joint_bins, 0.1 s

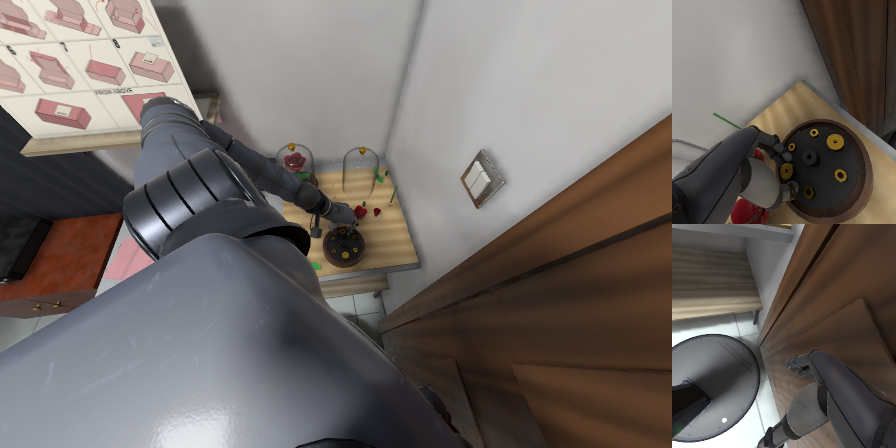R joints -46 6 -9 126 0 -68 3, 153 -164 808, -43 0 -90, 89 15 -43, 96, tips 15 -12 123, 21 106 124, 4 106 125, -13 107 122, -28 104 102. L joints 6 78 -60 114 18 -18 41, 337 316 858, -1 0 -100, -85 53 1, 28, tips 15 -25 125, 24 -68 126, 6 -68 125, -10 -40 66, -21 -39 60. Torso joints 843. Base. Head 51 60. Camera 92 52 1538, 31 38 -87, 77 -63 0

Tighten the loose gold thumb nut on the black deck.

128 128 128 128 128 128 128 255 128 128 128 128 128 128 128 128 128 128 128 128 128 128 128 115 123 141 133 111 109 154 75 128 128 128 128 128 128 128 128 128 128 128 128 128 128 128 128 128 128 128 128 128
